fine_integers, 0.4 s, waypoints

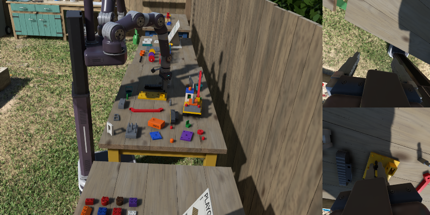R 426 3 862, -1 0 -100, 18 -98 -1, 12. L 209 515 1070, 0 0 -100, 0 -100 0, 94. Base. Camera -118 -1798 1677, 25 85 -46, 96 -26 4
42573,329,86248,-31246,-2802,120,1159,20876,51528,107008,31398,0,-27,9400,0,0,0

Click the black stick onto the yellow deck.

42585,374,85783,-31316,-2660,8,0,20944,51583,106965,31407,-1,-14,9400,9,12,2
